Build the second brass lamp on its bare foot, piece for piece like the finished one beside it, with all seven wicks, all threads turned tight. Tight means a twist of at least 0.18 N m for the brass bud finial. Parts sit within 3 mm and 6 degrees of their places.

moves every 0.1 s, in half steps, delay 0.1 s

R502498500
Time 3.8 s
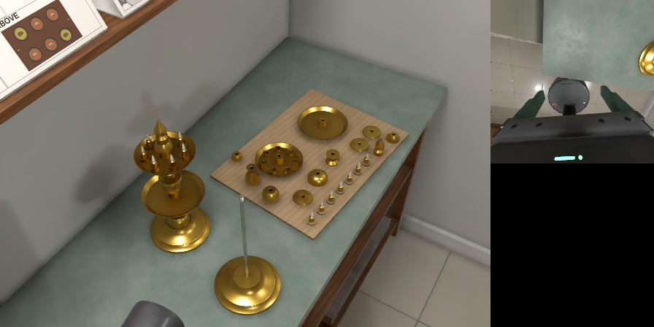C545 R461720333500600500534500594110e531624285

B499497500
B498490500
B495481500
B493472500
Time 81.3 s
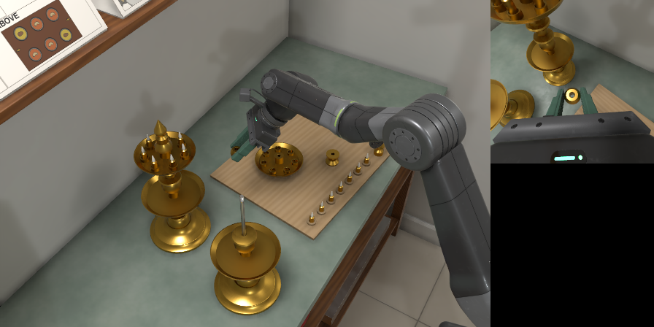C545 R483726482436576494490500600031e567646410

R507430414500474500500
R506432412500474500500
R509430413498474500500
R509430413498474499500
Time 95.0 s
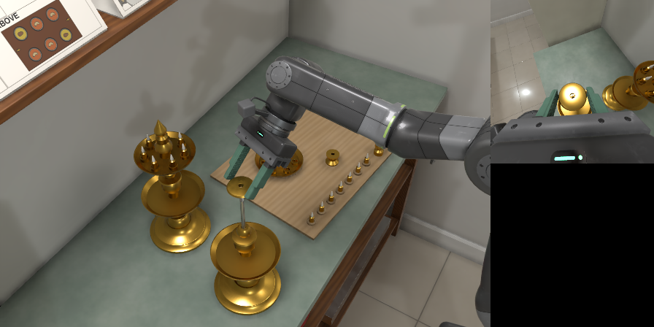C545 R488688420449577461439500580055e584627378

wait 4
R504498499
hold
hold
hold
R501512498
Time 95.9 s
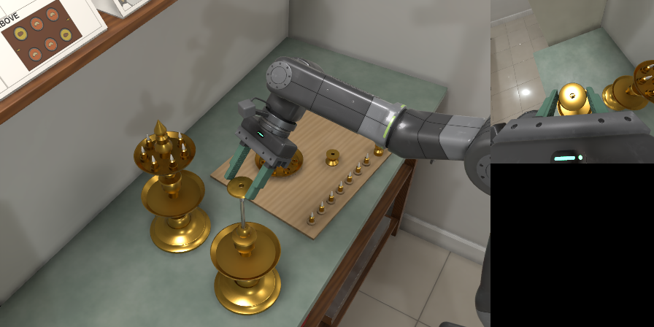C545 R488689421449577461439500580055e584627378

R501526498
R501526498
R503520497
R503522497
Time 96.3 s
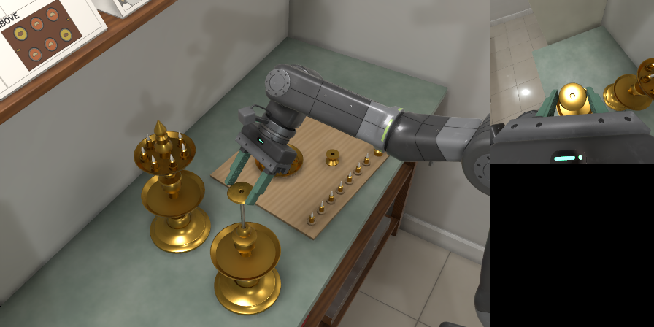C545 R488693421449577461439500580055e583627379

R502534500
R502556500
R502572500
R501574498
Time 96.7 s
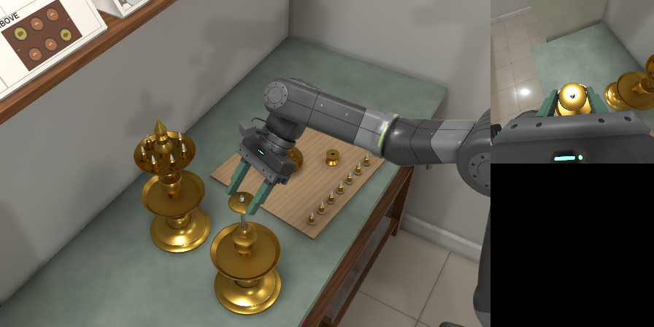C545 R488702421449577461439500580055e581628380

R501566498
R503546497
R504528499500500500513
R502510500
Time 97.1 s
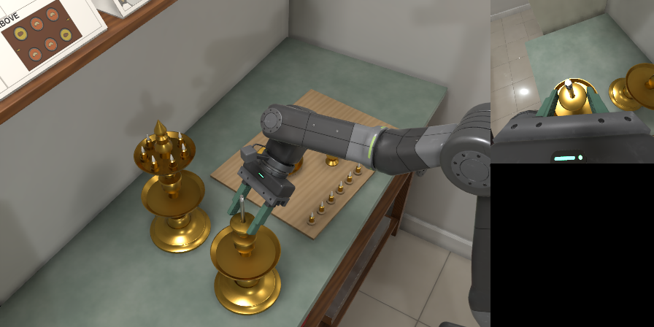C545 R488716420449577461439500580055e577630383

hold
hold
hold
hold
R519486510
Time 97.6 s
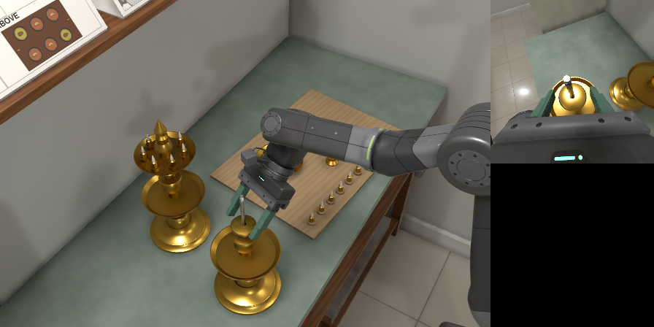C545 R488718421449577461439500580068e577630384

R535472524
R542470537500502500500
R539478546500504500497
R529496557500510500500
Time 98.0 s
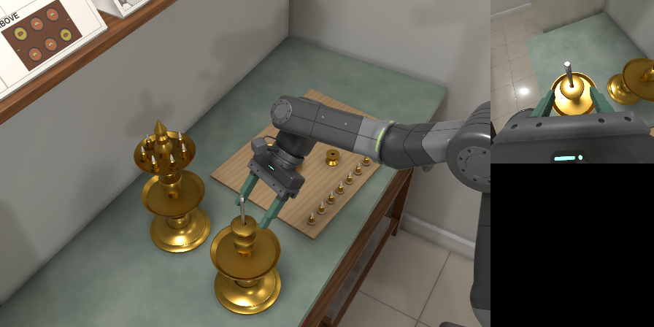C545 R494714426449577461440500580068e580629384

R523514566500514500500
R518530580500518500500
R519536592502522500500
R524540595502524500500
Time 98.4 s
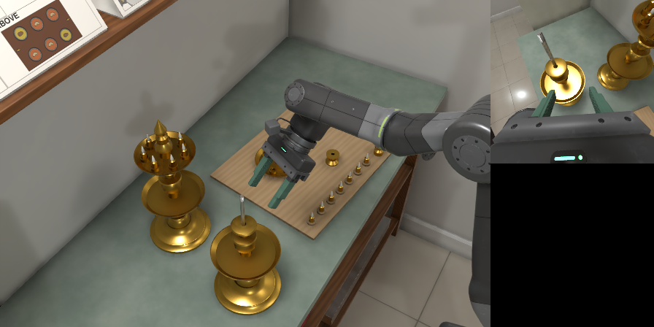C545 R499715438446576465447501585065e580631391

R530540593500524500495
R538538591500526500500
R546538589502526500500
R552538584502526501500
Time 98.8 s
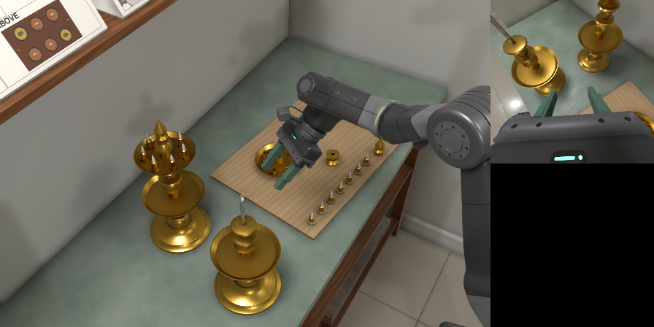C545 R506726463440577477465501594060e579636402

R558538580502526501496
R563536579502526500500
R563536579500524500500
R563536579500524500500
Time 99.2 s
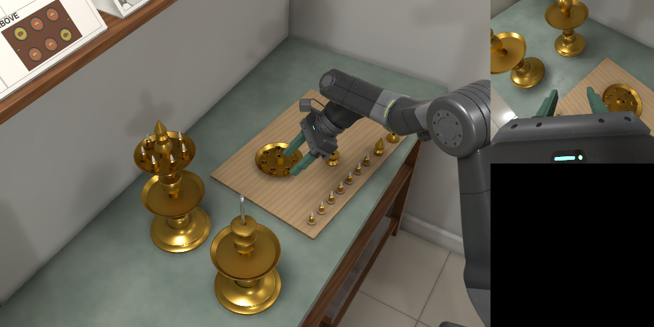C545 R519734481436576490484500599056e583640412

R563538579500526500497
R563536577502526500500
R565536576502526500500
R565536576500526500500
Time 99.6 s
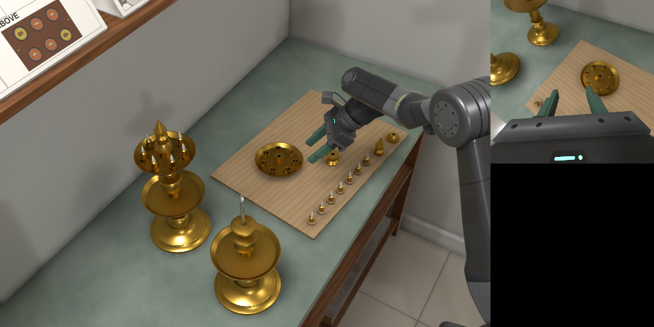C545 R531742497435576500501501600053e587646422

R561536575500524500496
R551532563501520498500
R541528547501516498500
R526528528502510500500
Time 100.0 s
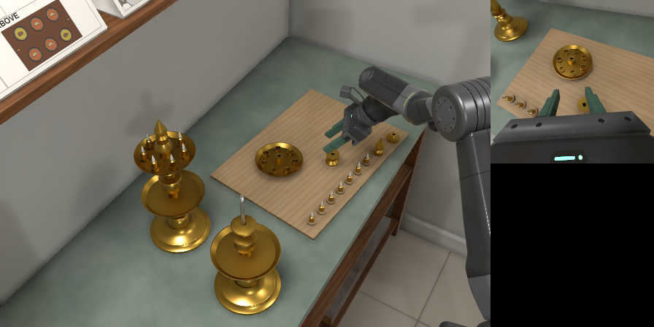C545 R546751516437577513521501598049e592653431

R514530515500506500500
R505518503
hold
hold
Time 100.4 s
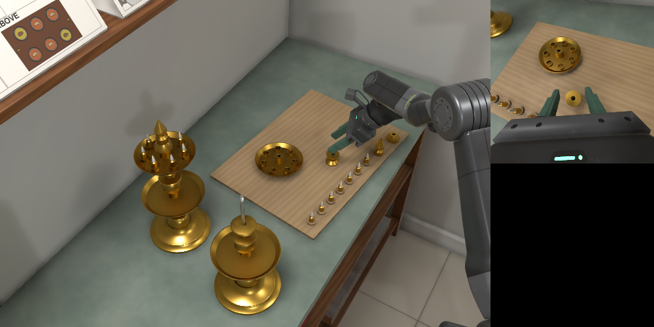C545 R550757521438577516526501597049e593657435

R500498498
hold
hold
hold
R500498498
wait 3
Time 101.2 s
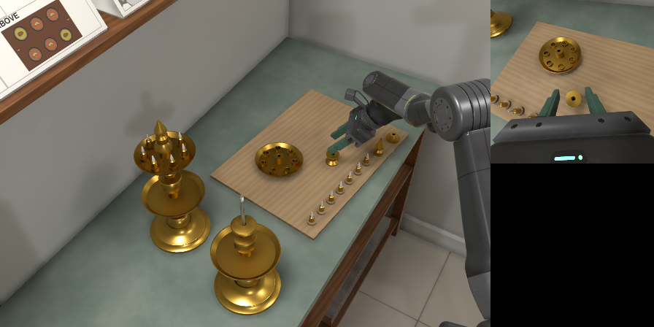C545 R549757521438577516526500597049e592657435

R501522498
R501546496
R500558498
R500554498
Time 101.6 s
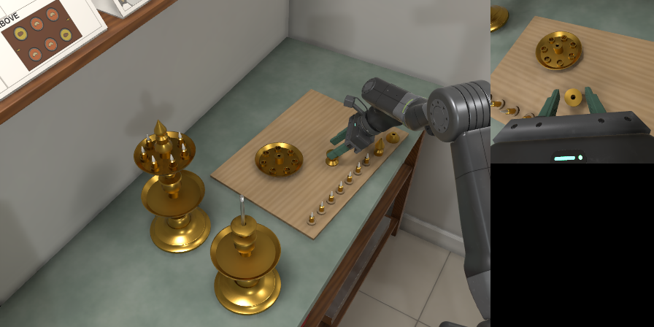C545 R549764521438577516526501597049e592659437

R501542498
R501524498
R501510498
hold
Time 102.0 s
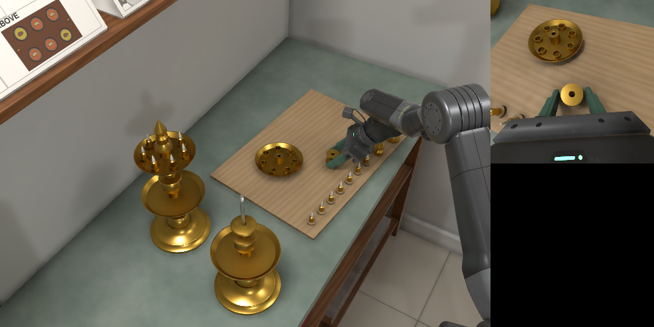C545 R549773521438577516526501597049e591664441

hold
R501498498500500500460
R501498498500500500460
R500498498502500500460
hold
R501498498500500502460
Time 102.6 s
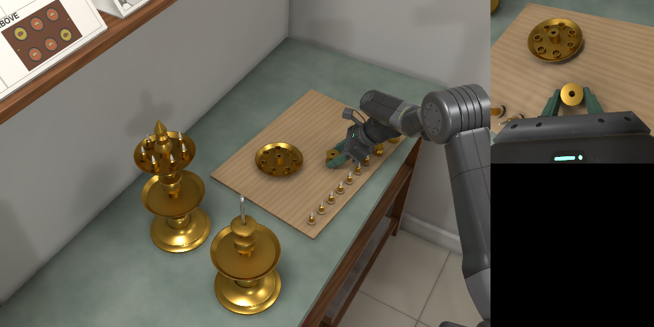C545 R549773521438577517526500597037e591664441

R501498498500500502490
R501498498500500500490
R500498498500500500490
hold
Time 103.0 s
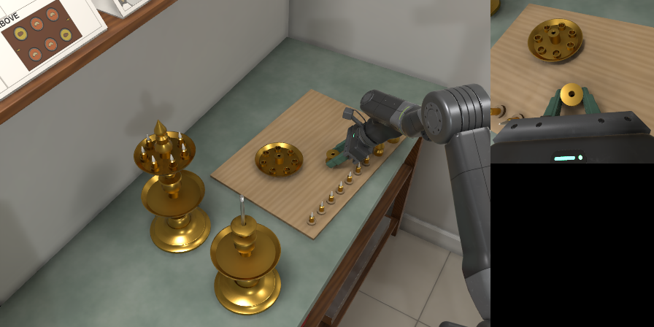C545 R549773520438577517526500597037e591664441

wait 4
R501478498
R501458498
R498444492
R492440485500496500500
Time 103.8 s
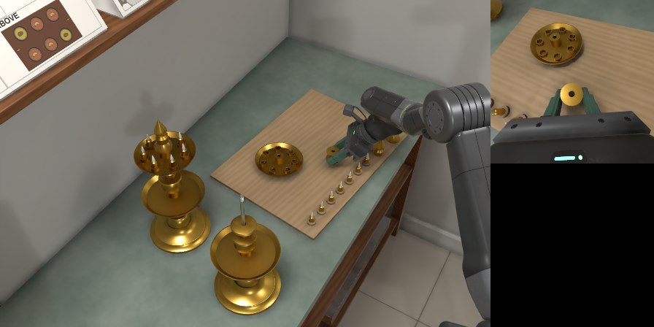C545 R549768521438576517526500597037e592662439

R484442471500492500500
R474448455500488500500
R464446441500484500500
R459440430500480500500
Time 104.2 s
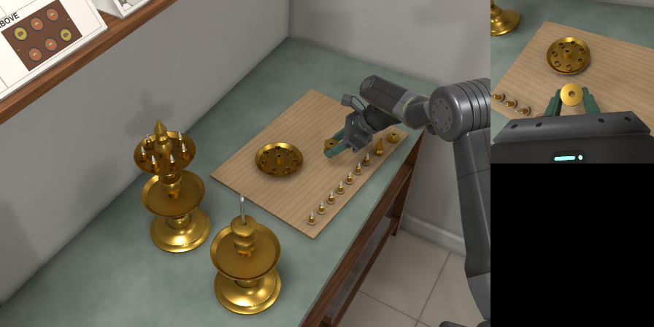C545 R545757514437577513521500598037e591654432

R456436425500478500500
R456436425500478500500
R456436425500478500500
R455436423498480500500
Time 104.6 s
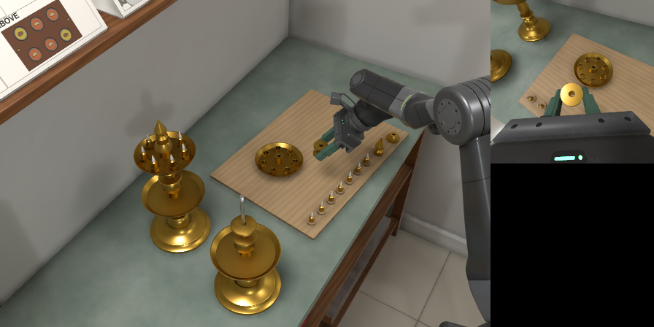C545 R536743499436577504505500600037e589645420

R455436423498480500500
R456436425500478502500
R456436425500478502500
R456436425500478500500
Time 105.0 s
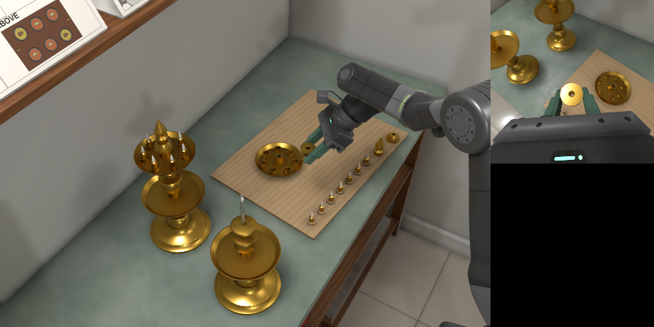C545 R525730482436577493489500599037e587637408

R456436425500478500500
R456436425500480500500
R458436424500480500500
R458436424498478500500
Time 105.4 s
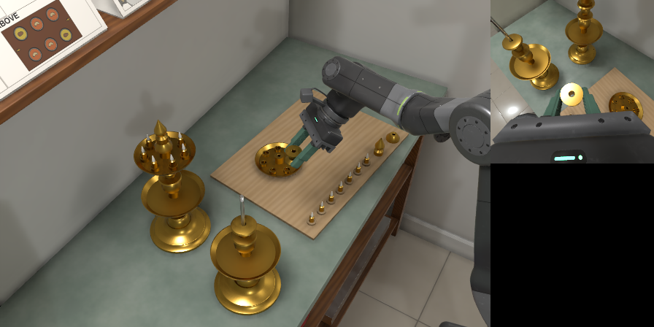C545 R515716466438577483473500596037e586632397

R458436424499478502500
R456436425500480502500
R456436425500480500500
R458436424500478500500
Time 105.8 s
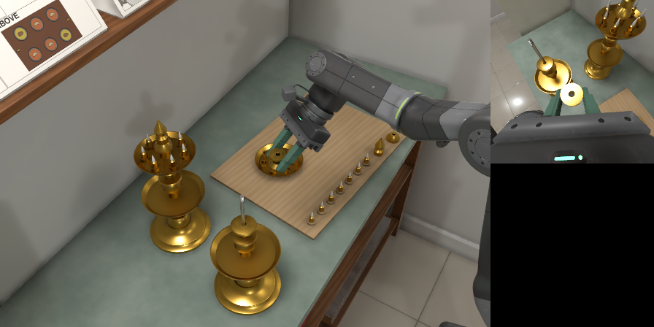C545 R505702449442577473458500591037e586629388

R458438426498478500500
R461440427499480502500
R465452435500484502500
R469466442500488500500
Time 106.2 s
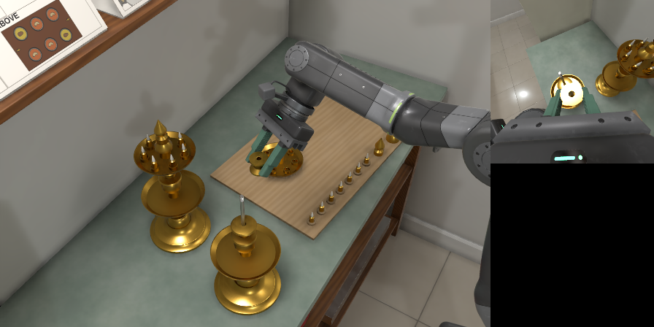C545 R496689433447577464444500583037e585627382

R471484450
R475500459
R487514472
R494522485
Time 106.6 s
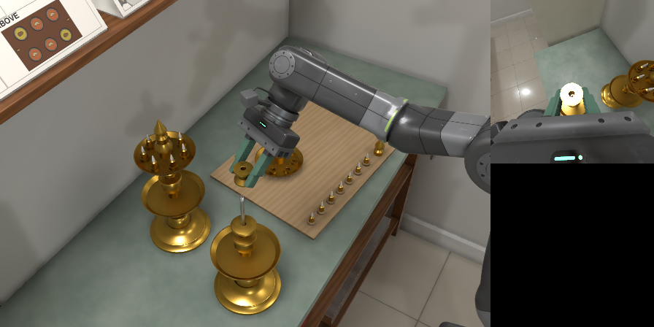C545 R489685422449577461440500580037e584627378

R499514494
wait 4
R504498499
hold
hold
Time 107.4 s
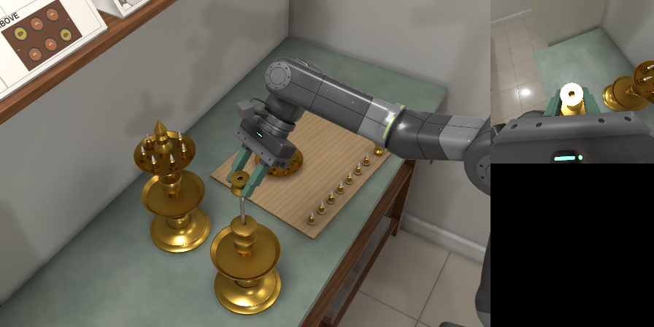C545 R488688420449577461440500580037e584627378

hold
R504512499
R504526499
R501524498
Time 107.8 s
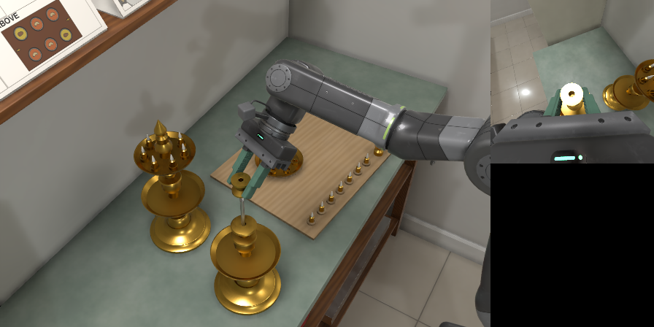C545 R488691420449577461440500580037e584627378

R501518498
R502520500
R502530500
R501548498
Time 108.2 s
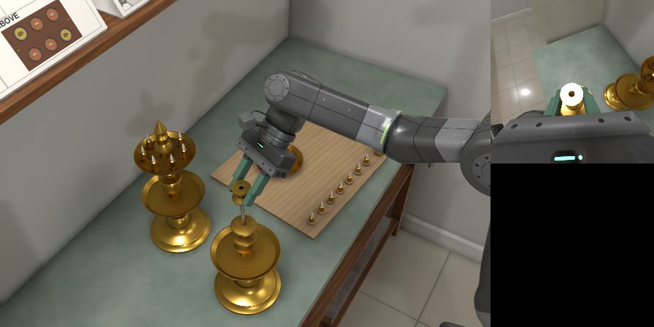C545 R488696421449577461440500580037e583627379

R503564497
R504568499
R502562500
R501542498
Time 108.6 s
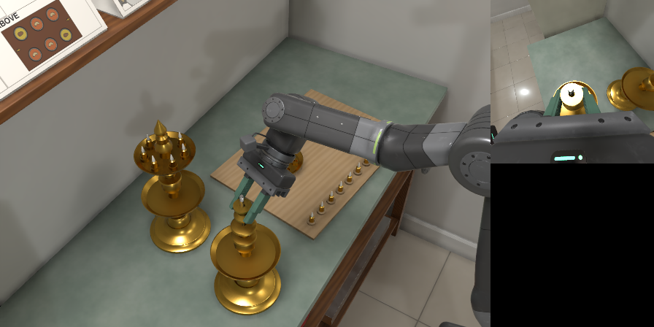C545 R488711420449577461440500580037e580629381

R501524498500500500513
R503510497
hold
R502498500
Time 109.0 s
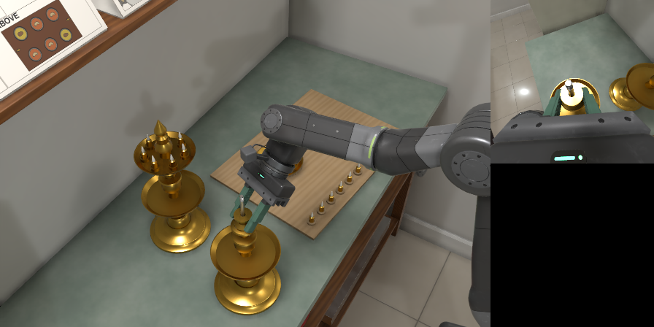C545 R488716420449577461440500580048e577630383

hold
hold
hold
R519488512
R540476527
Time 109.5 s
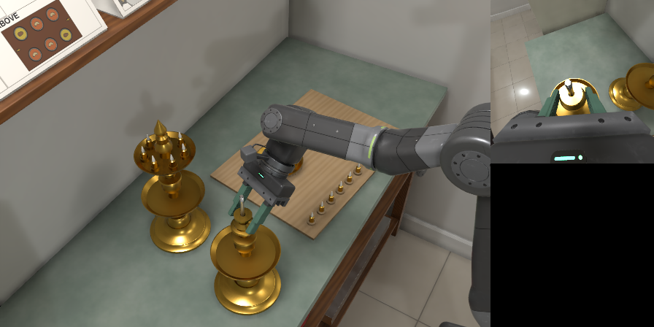C545 R488716420449577461440500580050e577630383

R558466541
R567464551
R565468562502504500500
R559480570502508500500
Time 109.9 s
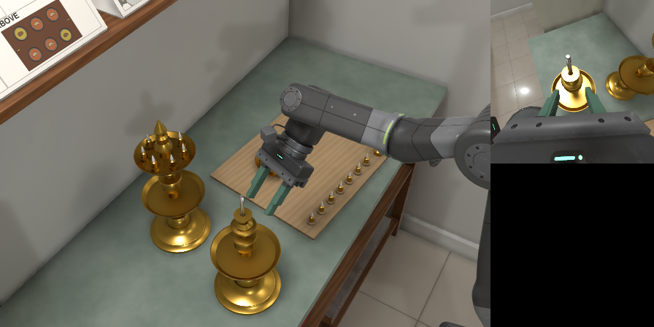C545 R499709429449577461440500580050e583628384

R544500582500514498500
R528518594501520498497
R515534597501524498500
R506544597501528498500
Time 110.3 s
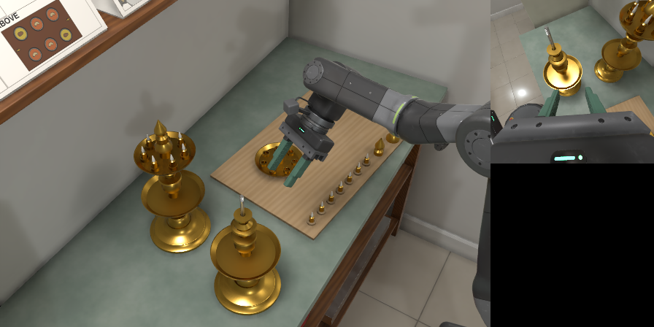C545 R509709448446577467448500586050e585630391

R501548599503530497500
R499546599503530497496
R501546601503528495500
R501548601503528495500
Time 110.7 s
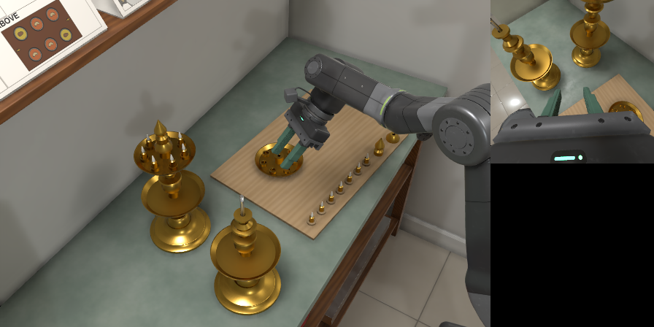C545 R510719471442579480468501595043e581636404

R501548599501530498500
R502546598501530498500
R502546598503530497500
R502546598503530497496
